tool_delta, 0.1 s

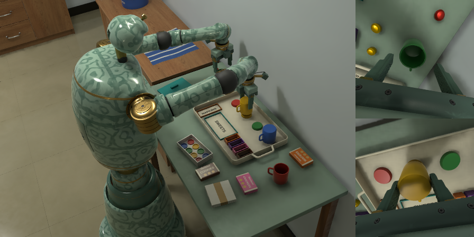R 201 1224 1416, 0 100 0, 42 0 -91, 60. L 115 1210 1691, 1 100 0, 80 -1 59, 84. Base. Camera 2110, -7 67 74, 100 10 0

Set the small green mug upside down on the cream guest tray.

R501500504500500501492 L500498507500500496500
